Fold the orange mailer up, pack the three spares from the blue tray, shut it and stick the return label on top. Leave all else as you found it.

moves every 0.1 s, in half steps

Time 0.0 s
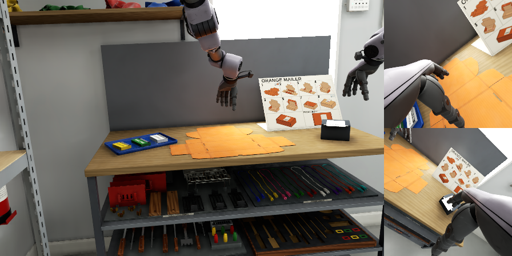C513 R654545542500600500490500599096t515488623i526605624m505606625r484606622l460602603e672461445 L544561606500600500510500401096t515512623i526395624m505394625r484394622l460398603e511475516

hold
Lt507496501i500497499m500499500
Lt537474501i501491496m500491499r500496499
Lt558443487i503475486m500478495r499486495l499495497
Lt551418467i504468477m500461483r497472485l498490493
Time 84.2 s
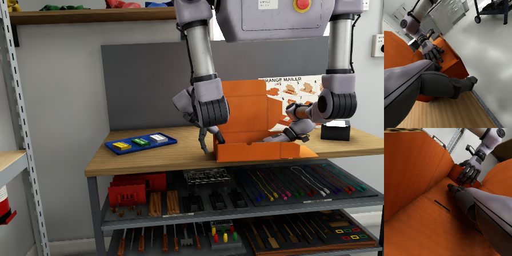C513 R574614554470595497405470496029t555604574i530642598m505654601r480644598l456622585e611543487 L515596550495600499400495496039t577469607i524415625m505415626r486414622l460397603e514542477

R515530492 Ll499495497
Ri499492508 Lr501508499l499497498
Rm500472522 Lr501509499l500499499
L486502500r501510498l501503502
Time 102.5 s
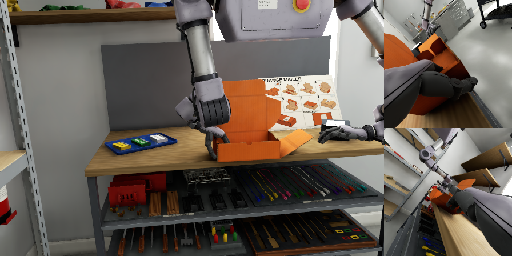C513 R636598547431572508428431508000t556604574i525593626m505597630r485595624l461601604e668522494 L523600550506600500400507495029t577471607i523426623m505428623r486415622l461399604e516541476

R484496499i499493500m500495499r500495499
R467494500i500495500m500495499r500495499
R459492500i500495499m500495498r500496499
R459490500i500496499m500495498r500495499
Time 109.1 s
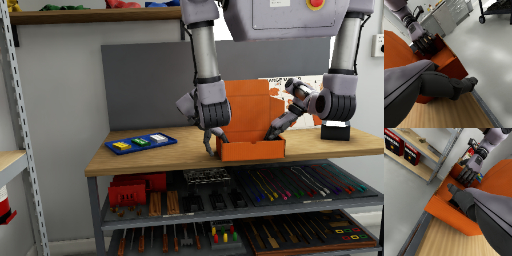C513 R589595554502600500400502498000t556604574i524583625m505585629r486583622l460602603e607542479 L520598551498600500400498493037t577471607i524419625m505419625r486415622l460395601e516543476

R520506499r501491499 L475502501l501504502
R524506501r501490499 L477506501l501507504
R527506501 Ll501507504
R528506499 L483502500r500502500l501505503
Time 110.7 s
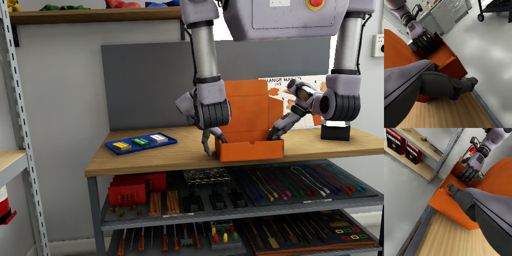C513 R592596555504600501400504497000t556604574i524585625m505586630r486586622l461600604e610542479 L518598551496600500400496493039t577471607i524416625m505416626r486415622l459394601e516542476

R520526499498502487500l501495503 Ll501505503
R520526499l501495503
R521528498498502490500 Lr500503499
R524530498497504489500l501496502
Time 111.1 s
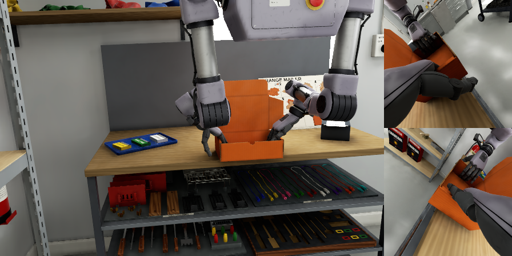C513 R591597555507600503400507496000t556604574i524584625m505585630r486584621l461600604e608542479 L518598551496600500400496493039t577471607i524416625m505416626r486415621l460396602e516542476

R525530496l501497501 Lr500504499
Rl500499500 L486502498499496499500r500504500
Rl499502499
Rl499505497 Lr500504501
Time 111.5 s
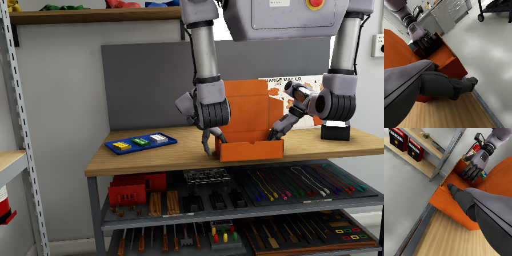C513 R591598555507600503400507496000t556604574i524584625m505585629r486584621l460601604e607542479 L518598551496600500400496493039t577471607i524416625m505416626r486416621l460396602e516542476

R525528496
Rl500501500 Lr500503501
Rl501498501 L489502497
R521520498497504494500l501496503 L490500499
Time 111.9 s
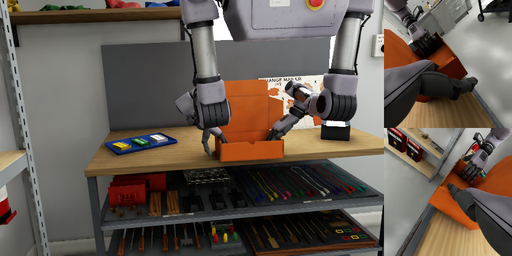C513 R591598555506600502400506497000t556604574i524584625m505585629r486584621l460603603e608542479 L518598551496600500400496493039t577471607i524416625m505416626r486416622l460397602e516543476

R517512500497502497500l501495503 L493498499
R513506501497502500500l501495503 L497496500r500502499
R510500507497502503500l501494503 L496496504499494499500r500502498
R505498527l500502499 L489496523r500500498
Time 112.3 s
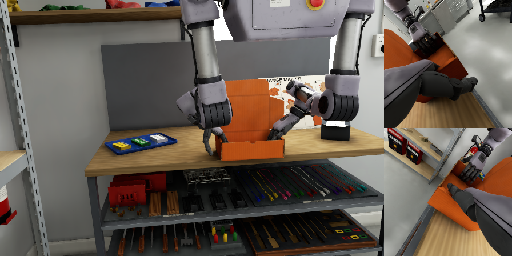C513 R591597556503600500400503496000t556604574i524582625m505582630r486581622l461598605e609543480 L519598551496600499400496492038t577471607i524418625m505417626r486417621l460397603e517543476

R497500550m500492500l499506497 L481498543r500499498
R492500564500500500500l498509494 L475498559501494499500
R493502562l499507496 L476498557r500499501
R495504561501500499500m500492499 L477500553500494500500
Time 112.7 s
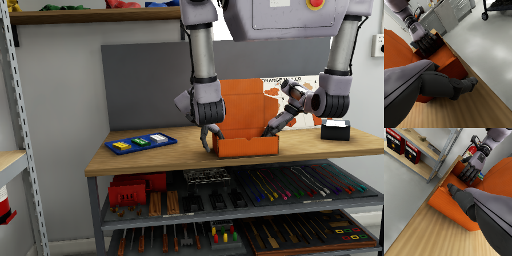C513 R589597566503600500400503495000t556604574i524581625m505582630r486581622l460605601e608542492 L517598561497600499401497491037t577471607i524418625m505418626r486415620l460398603e513542486

R493502562501500499500m500491499l500501500 L476498554
R493502562 L475498556501496499500
R493502562501498499500 L476498557501496499500
R495502561 L478498556501494499500
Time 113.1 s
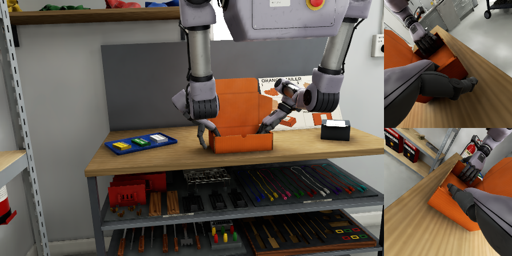C513 R585597581503600500400503493000t556604574i524581625m505581630r486581622l460605602e606540505 L513598574497600499401497489037t577471607i524418625m505418626r486415621l460398603e509540497

R496502560 L479498552
R501502537 L483500533
R506502514
Rl501498501 L490500499l500501501
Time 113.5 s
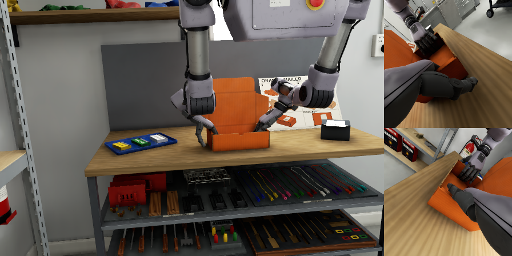C513 R583597587503600500400503493000t556604574i524581625m505581630r486581622l460605602e605538513 L512598580497600499401497488037t577471607i524418625m505418626r486415621l460398603e507538504

Ll500501501
L492498503501498499500l500502501
L496500504502496486500i500504500l500502501
Rl499503498 L503502503505496472500
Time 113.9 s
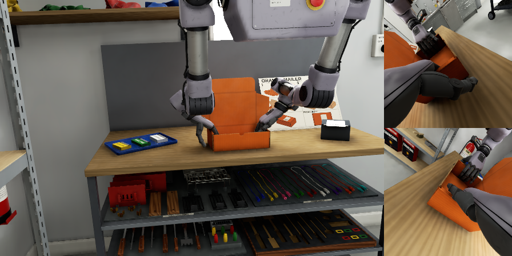C513 R584597587504600501400504493000t556604574i523580625m505580630r486580622l461600604e605538513 L513598580503600500401503487035t577471607i523420625m505420625r486415621l460398603e506538503

Rl499505497 L507500504506498464500m500505499l500501501
R507502501500500500500 L510498504506498462500i500501500m500503499l500502501
L510500504506498462500m500501500l500502501
Rl500501499 L507504501505498463500i500501500m500501500
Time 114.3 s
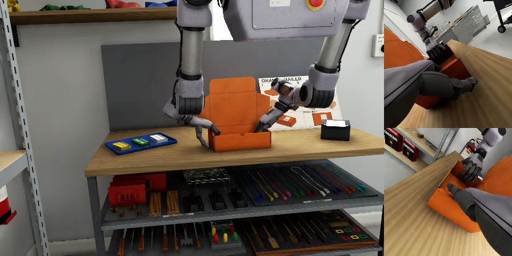C513 R584597587504600501400504493000t556604574i523578625m505577630r487577621l460603603e605538513 L517598581528596504405529488033t577471607i523422625m505424625r486415621l461400604e498538504

L504504501503498462500
L503504500505498463500
Rl500502499 L500506500505496469500
L500508500502496474500
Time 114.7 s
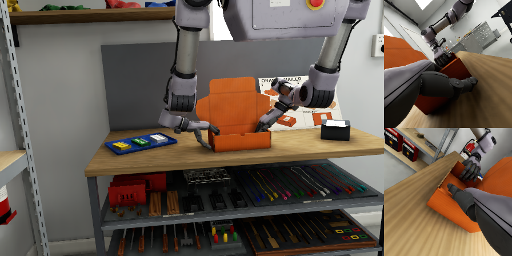C513 R584597587503600501400503493000t556604574i523578625m505577630r487577621l461601604e605538513 L519598581550586507414550489032t577470607i523423625m505424625r486415621l461399604e491535507

L497514500501498484500
L496520499
L493524496
L493526493
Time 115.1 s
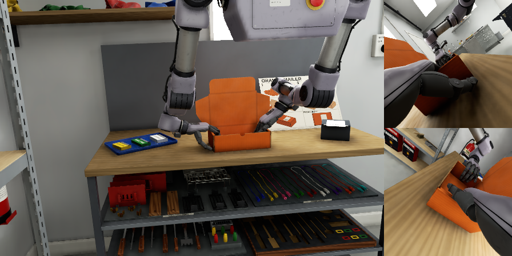C513 R584597587503600501400503493000t556604574i523578625m505577630r487577621l460602603e605538513 L520599582554584509417555491033t577470607i524420625m505424625r486415621l460397603e490534510

L493524493
hold
hold
R507502501
R510502504 L496522496 B499502500
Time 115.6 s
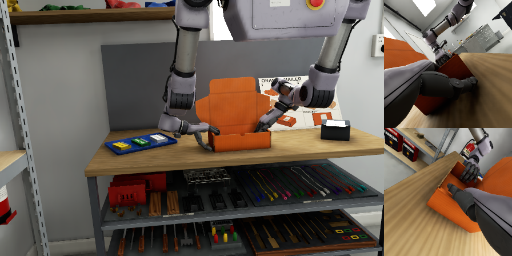C513 R584597587503600501400503493000t556604574i523578625m505577630r487577621l460602603e606538513 L520600582553584510416554491034t577470607i524418625m505424625r486415621l460397602e491534510

R516502507 L501522499 B497504500
R520502511 L506520503 B495507500
R523502513 L511520505 B494509500
R526502516 L514520508 B493511500
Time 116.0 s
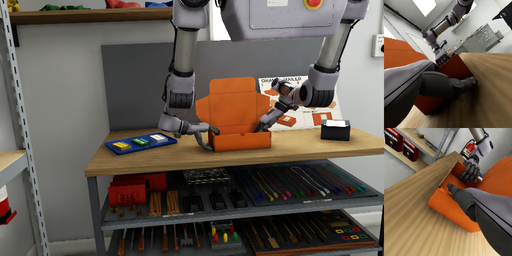C513 R584597587503600501400503493000t556604574i523578625m505578630r486578621l460602603e605538513 L520600582553584510416554491034t577470607i524418625m505424625r486415621l460397602e490533511

R529502516 L514520508 B493511500
R524502515 L513520507 B494510500
R523502513 L510522504 B495509500
R519502509 L504520501 B496507500
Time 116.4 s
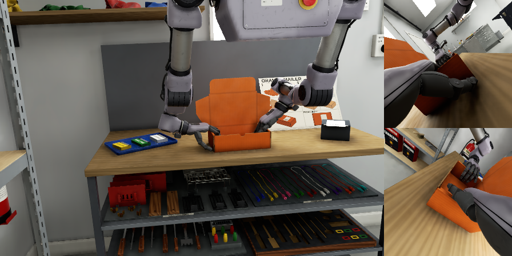C513 R584597587503600500400503493000t556604574i523578625m505577630r486578621l460602603e604537513 L520600582554584510417555491034t577470607i524418625m505424625r486415621l460396602e488531511

L498520496
R507502501
hold
hold
R500500500 L493510496496500499500
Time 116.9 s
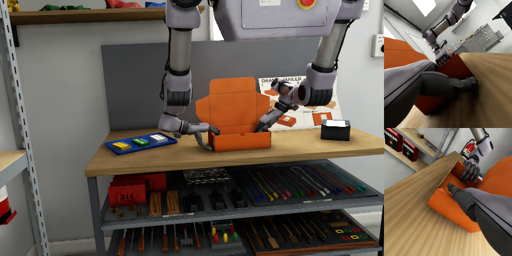C513 R584597587503600500400503493000t556604574i523578625m505577630r486577621l460602603e604537513 L520600582554584510417554491034t577470607i524418625m505424625r486415621l460396602e488531511

R497500500499502501500 L487516493493498499500
R494494500499502507500 L487508490489498500500
R494482500499500516500 L490494488
R497460494499500521500m500498500 L497484486493498502500
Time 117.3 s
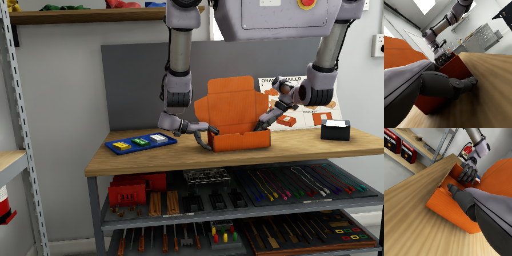C513 R582595587498600500400498493000t556604574i523578625m505574629r487575621l460602603e605537513 L519599581552585509416553490032t577470607i523421625m505424625r486415621l460399604e488532509

R504442493498500526500m500499500 L501470490494498503500
R508434491499500527500m500499500 L498438493496500513500
R513438493498502526500 L488412492495500523500
R524442489498506526500 L470404480494496527500
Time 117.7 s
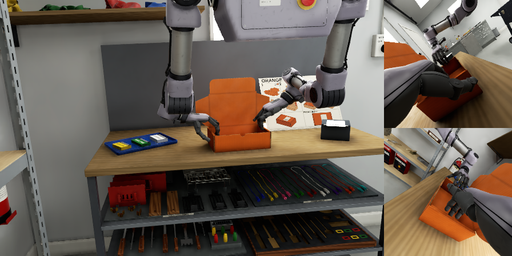C513 R583582585480598499402480493000t556604574i523578625m505573629r487574621l460602603e615538511 L517587579543590506411543488032t577470607i523423625m505425625r486415621l461401605e490537500

R536450485496506524500 L454414470494492527500
R538468483498504517500 L435454464495484523500
R529486486 L420498460495476517500
R522496488 L408518455493472513500
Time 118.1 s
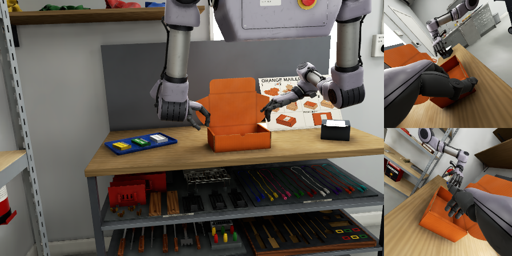C513 R590574582469595499405469497000t556604574i523578625m505573629r487574621l460602603e628537507 L504576572527596507407527476032t577470607i523423625m505424625r486415621l461401605e483540488

R522496488 L405516452495472514500
R524496489 L412508450495472514500
R524498489 L415502447496474513500
R522498488 L416492440498476514500
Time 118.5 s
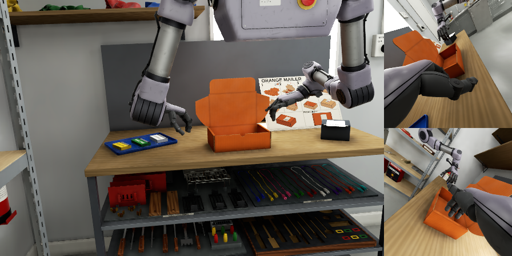C513 R595573580469595499405469497000t556604574i523578625m505573629r487574621l460602603e634536504 L484578561515599507412517456032t577470607i523423625m505424625r486415621l461401605e466536471

R521498489 L425480437498476514500
R524496489 L446466429497480509500
R524496489 L470454424496484504500
R524496489 L495450427492490500500
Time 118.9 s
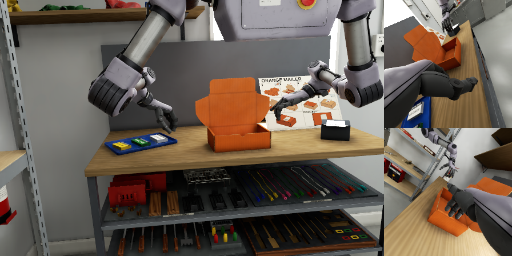C513 R599573578469595499405469497000t556604574i523578625m505573629r487574621l460602603e640535502 L472571547507600507418509443032t577470607i523423625m505425625r486415621l461401605e444521451

R522498488 L515454434490492496500
R520498491 L504468452493492499500
R513498495 L479482469495490506500
R508498497 L463488481496488510500
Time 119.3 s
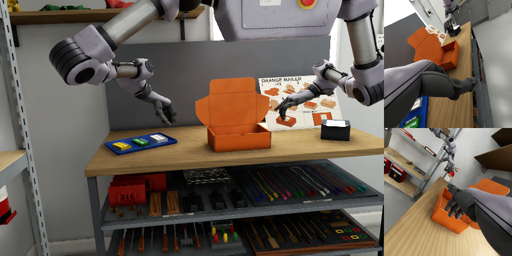C513 R603572576469595499405469497000t556604574i523578625m505573629r487574621l460602603e644533500 L471564536506600501422505437032t577470607i523423625m505425625r486415621l461401605e428499445

R510498495 L457490484497486511500
R510500495 L471492487
L490496493499498501500
hold
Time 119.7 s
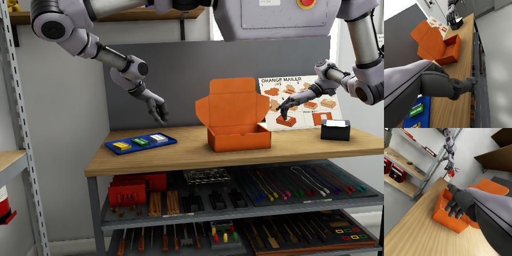C513 R605572575469595499405469497000t556604574i523578625m505573629r487574621l460602603e646533499 L465562533500600500426500432032t577470607i523423625m505425625r486415621l461401605e416475453

hold
hold
hold
hold
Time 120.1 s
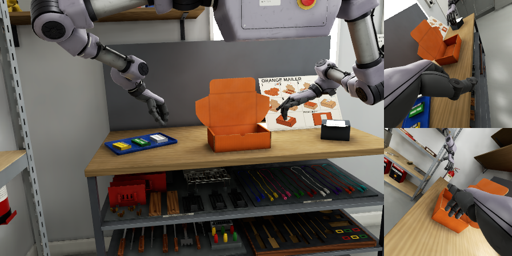C513 R605572575469595499405469497000t556604574i523578625m505573629r487574621l460602603e646533499 L465562533501600500427500432032t577470607i523423625m505425625r486415621l461401605e416475453

R499500501 L499500504
R497500503 L499498504
hold
hold
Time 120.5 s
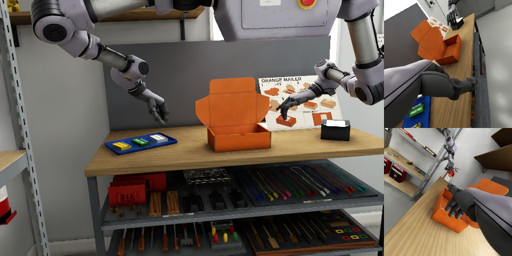C513 R605572575469595499405469497000t556604574i523578625m505573629r487574621l460602603e646533500 L465562534501600500427500432032t577470607i523423625m505425625r486415621l461401605e416476453

hold
hold
Lt498503503i500497501m500499500r500501500
Lt488515510i501490502m500493501r501512497l501504502
Lt464530517i502479501m500482502r503534483l505526505
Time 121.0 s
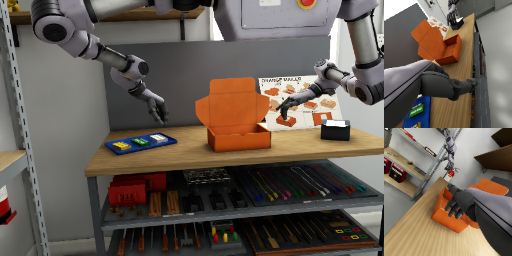C513 R605572575469595499405469497000t556604574i523578625m505573629r487574621l460602603e646533500 L465562533501600500427500432039t574475611i524419626m505423625r486418621l461402605e416476453

Lt452534514i502479499m500474501r503541463l511555490
Lt455527506m500477499r502531452l511557461
Lt473515500i501491498r500512463l506533451
Lm500494499
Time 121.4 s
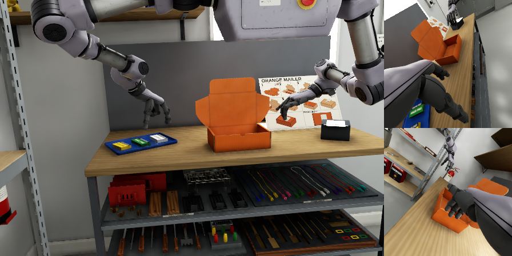C513 R605572575469595499405469497000t556604574i523578625m505573629r487574621l460602603e646533500 L465562533501600500427500432096t522510624i526397625m505396625r489460573l474464573e416476453

Lt493502499r500500494l500499489
Lr500500498l500499496
Ll500500498 B500501494
Lt499500500 B500503480
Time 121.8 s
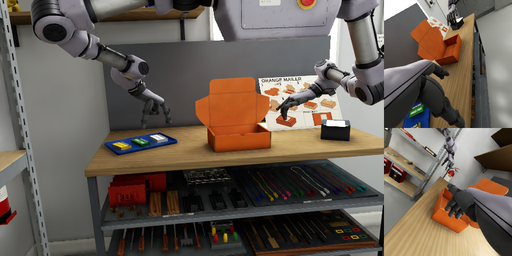C513 R605572575469595499405469497000t556604574i523578625m505573629r487574621l460602603e646533499 L465562534501600500426500433096t515512623i526396625m505394625r489460567l473463560e416476453

B500506464
B501508449
B501510439
B501511433
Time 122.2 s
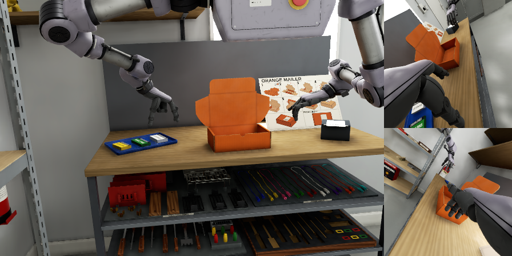C513 R617572567469595503406469510000t556604574i523578625m505573629r487574621l460602603e647533487 L473562546500600500418500443096t515512623i526396625m505394625r489460566l473463559e413476473

B501512429
B502511432
B501510438
B501508447
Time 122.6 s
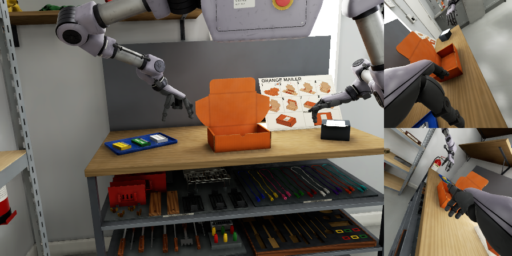C513 R631572553470595510409469529000t556604574i523578625m505573629r487574621l460602603e644533468 L486562561500600500408500461096t515512623i526396625m505394625r489460566l473463559e412476501

B501506461
B501503478
hold
hold
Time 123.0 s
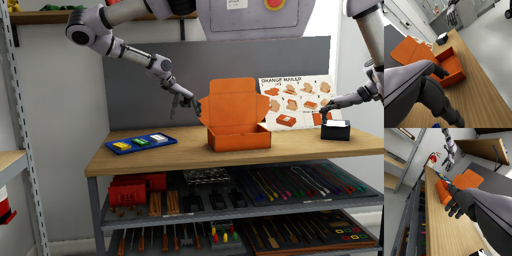C513 R636572547471595512412469536000t556604574i523578625m505573629r487574621l460602603e643533461 L492562566500600500405500468096t515512623i526396625m505394625r489460566l473463559e414476513

hold
hold
hold
hold
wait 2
